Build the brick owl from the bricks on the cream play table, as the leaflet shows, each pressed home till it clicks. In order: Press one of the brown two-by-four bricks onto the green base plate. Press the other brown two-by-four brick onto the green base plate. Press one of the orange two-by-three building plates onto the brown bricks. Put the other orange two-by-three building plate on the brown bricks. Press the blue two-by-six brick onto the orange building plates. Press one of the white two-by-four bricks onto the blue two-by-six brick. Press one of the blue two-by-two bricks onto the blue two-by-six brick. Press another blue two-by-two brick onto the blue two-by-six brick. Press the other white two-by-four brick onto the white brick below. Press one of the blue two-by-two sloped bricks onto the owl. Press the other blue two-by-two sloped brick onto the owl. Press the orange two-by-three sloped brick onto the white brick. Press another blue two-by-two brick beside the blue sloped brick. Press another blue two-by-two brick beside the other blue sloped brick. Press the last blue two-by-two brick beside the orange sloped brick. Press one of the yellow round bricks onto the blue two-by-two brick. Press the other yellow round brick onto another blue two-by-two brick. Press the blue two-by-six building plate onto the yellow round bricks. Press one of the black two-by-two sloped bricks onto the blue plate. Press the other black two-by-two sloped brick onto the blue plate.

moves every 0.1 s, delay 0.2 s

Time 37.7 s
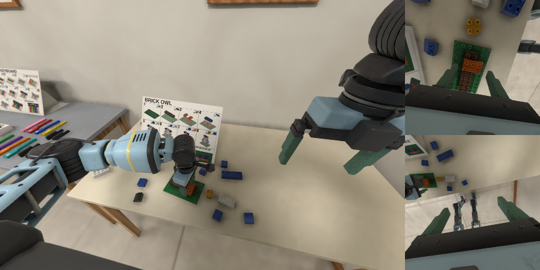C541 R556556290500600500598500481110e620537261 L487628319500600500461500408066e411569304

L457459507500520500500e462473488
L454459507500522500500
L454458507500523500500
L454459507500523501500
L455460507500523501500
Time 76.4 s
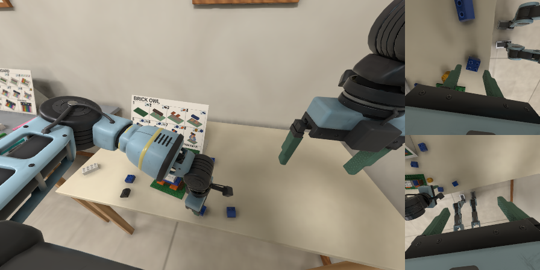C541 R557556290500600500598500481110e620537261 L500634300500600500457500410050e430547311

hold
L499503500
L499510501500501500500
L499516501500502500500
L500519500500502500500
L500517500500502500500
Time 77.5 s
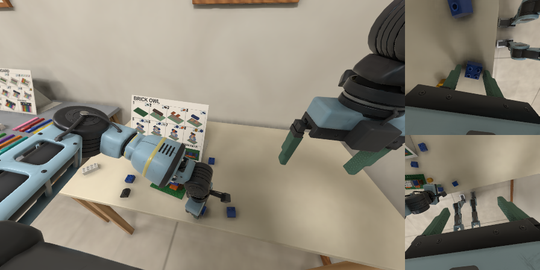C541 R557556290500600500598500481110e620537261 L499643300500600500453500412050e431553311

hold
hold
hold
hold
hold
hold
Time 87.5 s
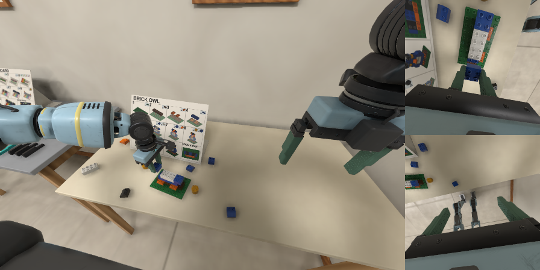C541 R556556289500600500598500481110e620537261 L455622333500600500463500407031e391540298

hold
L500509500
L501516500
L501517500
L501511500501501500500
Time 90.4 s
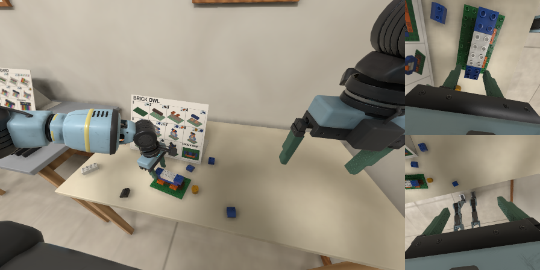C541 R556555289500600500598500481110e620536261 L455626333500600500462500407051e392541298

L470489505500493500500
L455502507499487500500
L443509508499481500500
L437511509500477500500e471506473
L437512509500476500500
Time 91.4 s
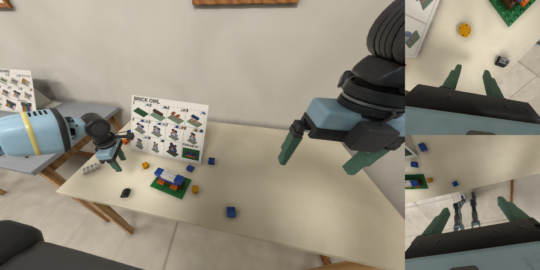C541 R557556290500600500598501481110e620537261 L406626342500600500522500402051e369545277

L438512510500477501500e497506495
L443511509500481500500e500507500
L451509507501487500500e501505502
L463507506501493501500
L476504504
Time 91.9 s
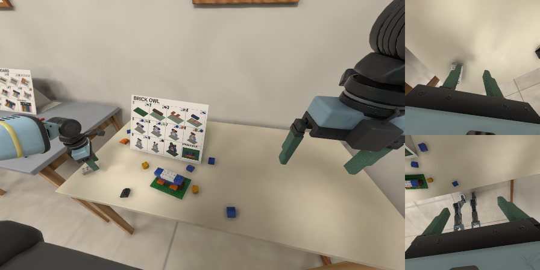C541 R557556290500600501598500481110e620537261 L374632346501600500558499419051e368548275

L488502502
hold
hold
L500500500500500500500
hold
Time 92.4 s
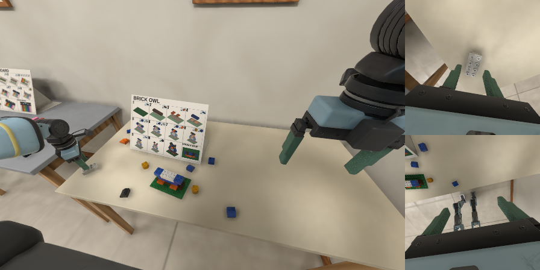C541 R556556289500600500598500481110e620537261 L364633348500600500561500421051e369548276

hold
L500507501500501500500
L500514501500502500500
L500519500500502500500
L500519500500502500500
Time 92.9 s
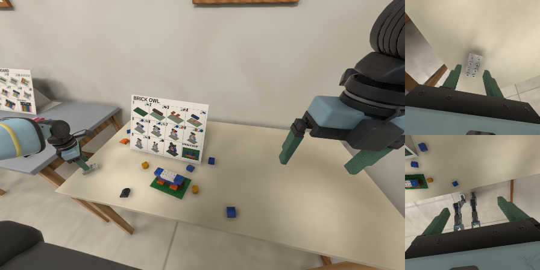C541 R556556289500600500598500481110e620537261 L364636348500600500560500420051e369550277

L500515500
L500509500500501500471
L500504500
hold
hold
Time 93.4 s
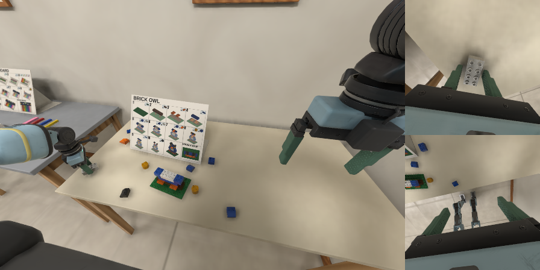C541 R556556289500600500598500481110e620537261 L364643348500600500558500419031e371553279

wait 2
L500499500
L500492500
L501483500
L508476499
L517473497500502500500e493486491
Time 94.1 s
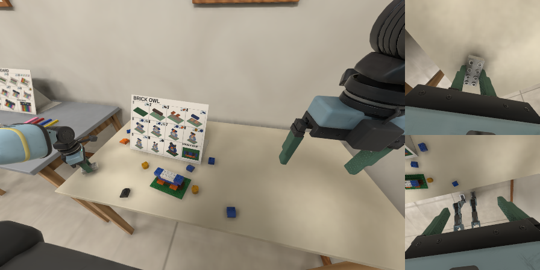C541 R556556289500600500598500481110e620537261 L364639348500600500558500419031e370551278

L533478494500507500500e494486492
L547485491499512500500
L556488490499516500500
L558488490500518500500
L560487490500520499500
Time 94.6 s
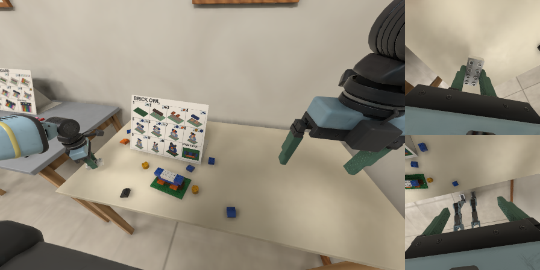C541 R556556290500600500598500481110e620537261 L384629344499600500545500411031e367546274

L560487489500520499500e507491510
L560487489500520500500
L559488490500519500500
L559489489499519500500
L560488490499520500500e521491524
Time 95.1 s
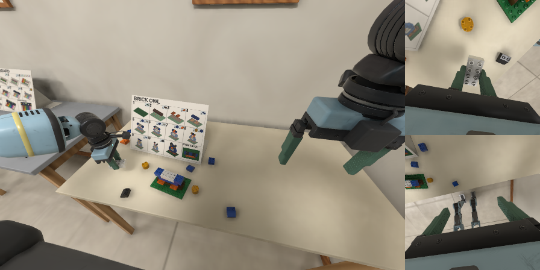C541 R557556290500600500598500481110e620537261 L416623339500600501510501400031e371543280

L560490489500520500500e524489525
L560492489500519500500e529492527
L560496490500518500500e532492527
L557500491500517499500e536494527
L549506491499512499500
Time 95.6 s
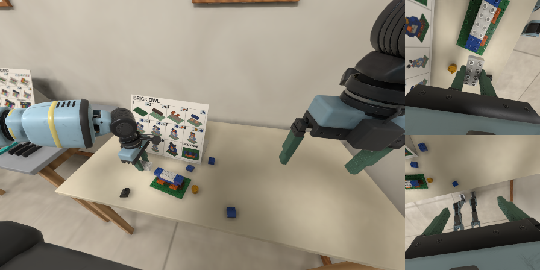C541 R556556290500600501598500481110e620537261 L448618333499600500474500403031e386538293

L537510493499506500500
L524509496
L513509498
L505505499
hold
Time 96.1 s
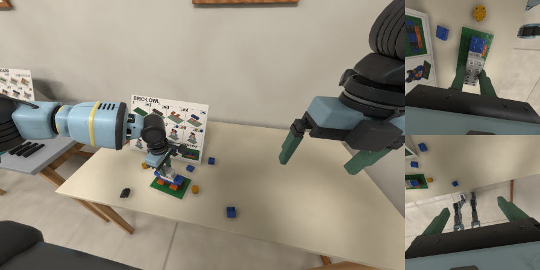C541 R556556290500600500598500481110e620537261 L466622329500600500463499407031e399539302

hold
hold
L499502501
L499504502
L499504501
L500503500
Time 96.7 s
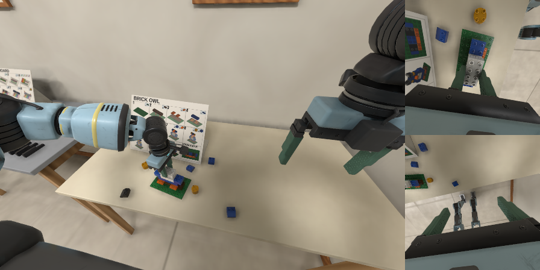C541 R556556290500600500598500481110e620537261 L466623329500600500463500407031e399540302

L500503500
L500504500
L500504500
L500504500
hold
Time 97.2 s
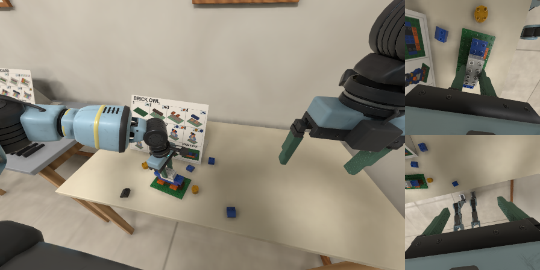C541 R557556290500600500598500481110e620537261 L466625329500600500463500407031e399540302

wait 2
L499506500
L499509500
L499511500
L499513500
L499512500
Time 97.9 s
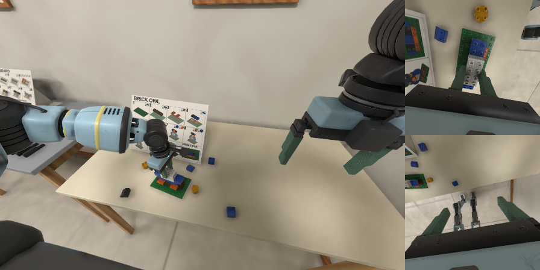C541 R556556290500600501598500481110e620537261 L466626330500600500463500407031e399541303

L499510500
L499506500
L499501500
hold
L500500500
hold
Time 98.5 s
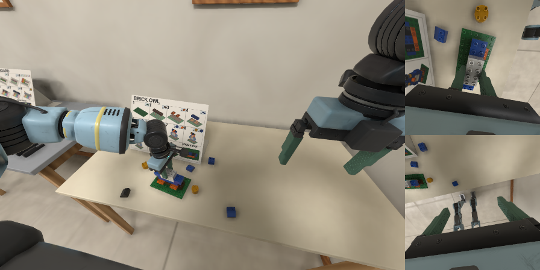C541 R557556290500600500598500481110e620537261 L466625329500600500463500407031e399541302

hold
L500500499500500500520
hold
hold
hold
hold
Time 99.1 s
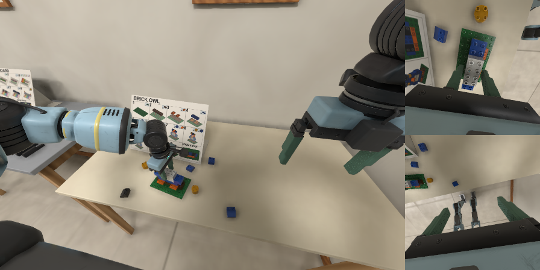C541 R556556290500600500598500481110e620537261 L466626329500600500463500407051e399541302

hold
L500499500
L500492500
L500483501e498490498
L502474502500496500500e500483498
L504470503500491500500
L511478509499482500500
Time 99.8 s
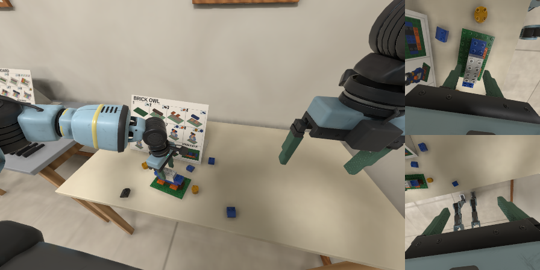C541 R556556290500600500598500481110e620537261 L466621329500600500463500407051e398537301

L517492515499471500500
L521503519499463500500
L523510520500459500500e527505512
L522517519500457500500e528505511
L520521518500456500500e527510510
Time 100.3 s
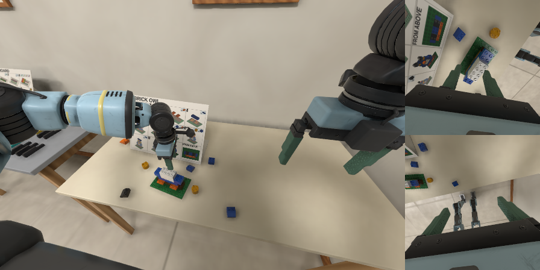C541 R556556290500600500598500481110e620537261 L474614336500600499511499401051e408536306

L517523516500457499500e523513508
L514526513500459500500e522515507
L512525512501465500500e519513505
L511524510501474500500e518513504
L509518508501485499500
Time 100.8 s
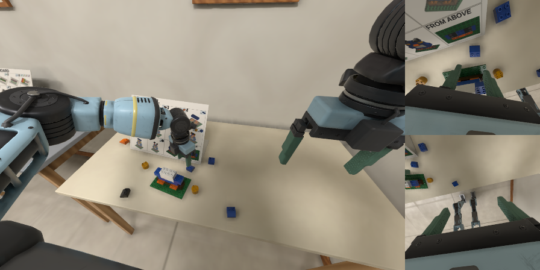C541 R556556289500600500598500481110e620537261 L483626344500600499578500438051e422543310

L506512505
L503506503500499500500
hold
hold
hold
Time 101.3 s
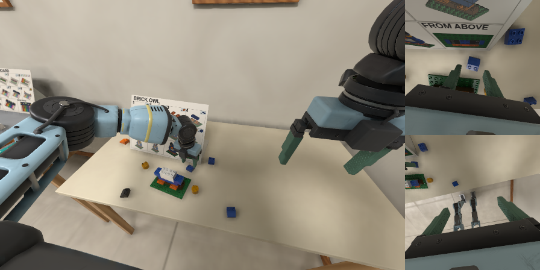C541 R556556290500600500598500481110e620537261 L487634348500600500589500454051e426547311

L499507500500502500500
L499515500500503500500
L500520499500503500500
L500519499500503500500
L500515500
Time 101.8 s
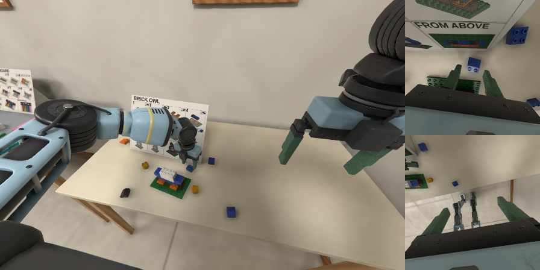C541 R557556290500600500598500481110e620537261 L487638348500600500587500451051e427550311

L500510500501501500471
hold
L500501500500500500500
hold
hold
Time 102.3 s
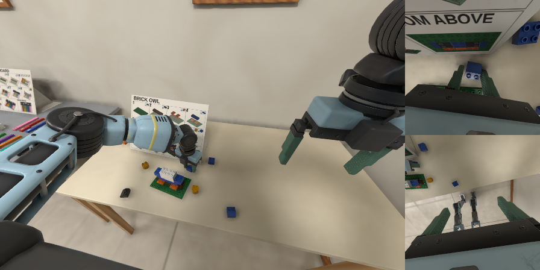C541 R557556290500600500598500481110e620537261 L487643347500600500586500449031e428553311

hold
L500499500
L500491500
L500480499500501500500e495487500
L498470496500510500500e492480500
L496465492500522500500e486477498
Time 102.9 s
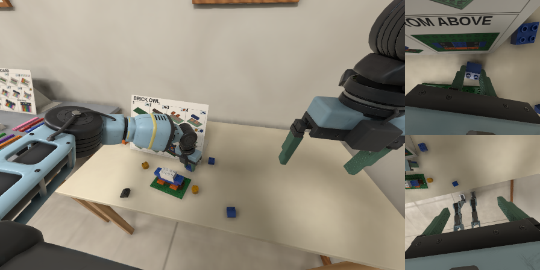C541 R557556290500600500598500481110e620537261 L487639347500600500586500448031e427550311

L495465488500534500500e484478497
L494467485500542501500e484481496
L493469482500545501500e483483495
L492470481500545500500e480482493
L490476477500545500500
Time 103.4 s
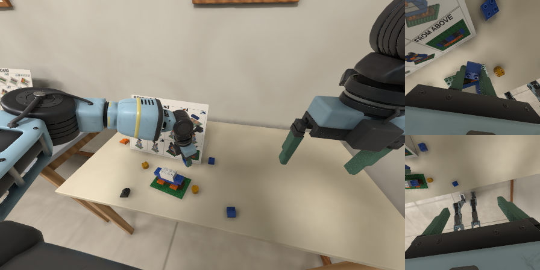C541 R556556290500600501598501481110e620537261 L484621341500600501538501408031e418539309

L489481474500543501500
L489494474500537501500
L490506477500529501500e486500495
L493512482499517500500
L496511489
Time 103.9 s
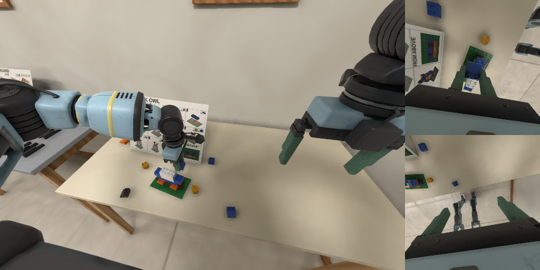C541 R557556289500600500598500481110e620537261 L478615327500600501465501406031e408535305

L498506495500501500500
hold
L500500500
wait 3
L499509501
L499517501
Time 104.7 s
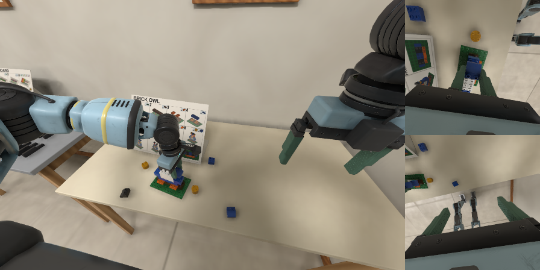C541 R556556289500600500598500481110e620537261 L477617325500600500462500407031e406536305

L498517501
L498512501
L499507501
L500505500
L500506500
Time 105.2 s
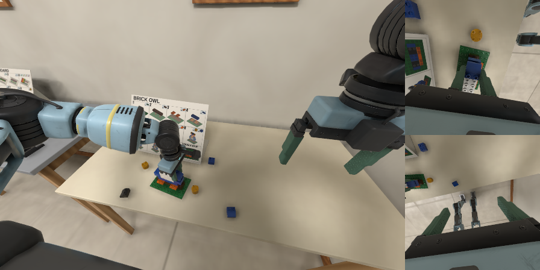C541 R556556289500600500598500481110e620537261 L476624325500600500462500407031e407540306

L500508500
L500510500
L500512500
hold
hold
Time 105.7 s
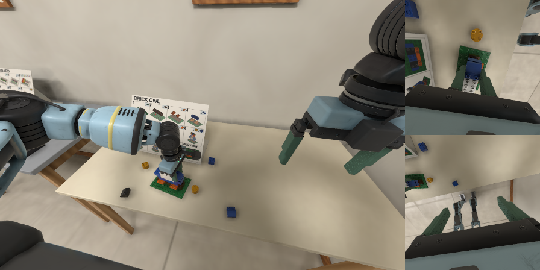C541 R556556290500600501598500481110e620537262 L476625326500600500462500407031e407541306

L500508500
L499505500e500500500
Le501498500
L500505500
hold
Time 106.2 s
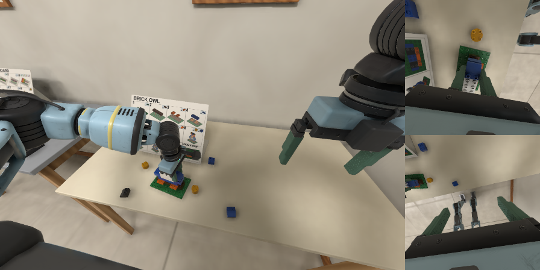C541 R556556290500600500598500481110e620537261 L476625325500600500462500407031e407540306

hold
L500500500
L500497500
L499496499
hold
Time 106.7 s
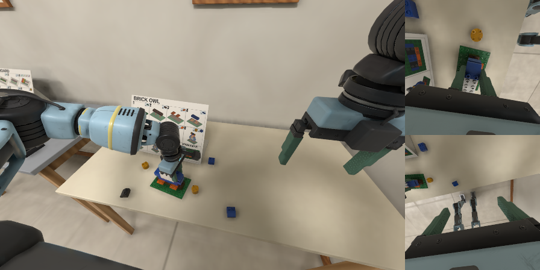C541 R557556290500600500598500481110e620537261 L476624325500600500462500407031e407540306

L499500499
L500503500
L500505500
L500505500
L500503500
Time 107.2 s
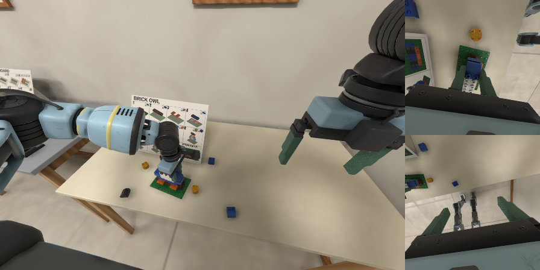C541 R557556290500600500598500481110e620537261 L476625325500600500462500407031e407540306

hold
hold
L500504500
L500506500
L500508500
L500509500
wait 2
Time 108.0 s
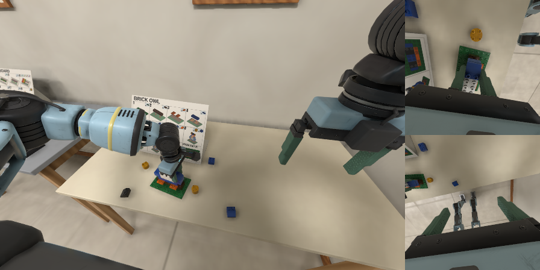C541 R557556290500600501598500481110e620537261 L476626325500600501463501407031e407541306

L500504500
L500501500
L500500500
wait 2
L500500500500500500519
hold
